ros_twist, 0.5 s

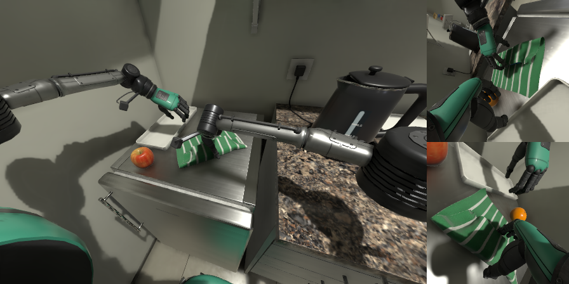R 532 182 881, 17 -19 -97, 75 66 0, 87, tips 15 -5 125, 21 95 127, 4 99 125, -12 99 122, -27 96 106. L 606 360 942, 40 0 -92, 1 100 1, 44, tips 15 -17 124, 21 -77 125, 4 -77 125, -13 -77 121, -28 -79 109. Base. Camera 159 29 1262, 70 27 -66, 32 -95 -5

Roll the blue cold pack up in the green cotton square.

right_twist: {linear: {x: -0.001, y: 0.000, z: -0.014}, angular: {x: 0.00, y: 0.00, z: 0.00}}
right_gripper: {position: 0.089}
right_thumb: {thumb_x: 0.000, thumb_y: -0.001, thumb_z: 0.000}
right_index: {index_x: 0.000, index_y: -0.002, index_z: -0.001}
right_middle: {middle_x: 0.000, middle_y: 0.002, middle_z: 0.000}
right_ring: {ring_x: 0.000, ring_y: 0.000, ring_z: 0.000}
right_little: {little_x: -0.001, little_y: 0.001, little_z: 0.000}
left_twist: {linear: {x: 0.000, y: 0.000, z: 0.000}, angular: {x: 0.00, y: 0.00, z: 0.00}}
left_gripper: {position: 0.045}
left_thumb: {thumb_x: 0.000, thumb_y: 0.000, thumb_z: 0.000}
left_index: {index_x: 0.000, index_y: 0.000, index_z: 0.000}
left_middle: {middle_x: 0.000, middle_y: 0.000, middle_z: 0.000}
left_ring: {ring_x: 0.000, ring_y: 0.000, ring_z: 0.000}
left_little: {little_x: 0.000, little_y: 0.000, little_z: 0.000}
cmd_vel: {linear: {x: 0.000, y: 0.000}, angular: {z: 0.000}}
